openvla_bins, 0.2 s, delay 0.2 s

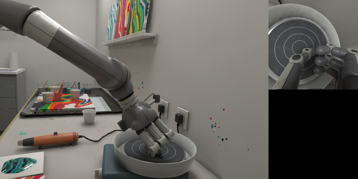R 74 193 626, 48 85 22, 44 -2 -90, 0, tips 0 0 176, 30 14 132, 0 15 132, -30 14 132. Camera 391, 6 -99 -16

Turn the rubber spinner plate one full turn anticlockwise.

137 126 146 128 128 128 0 128 128 128 128 128 128 128 128 128 128 128 128
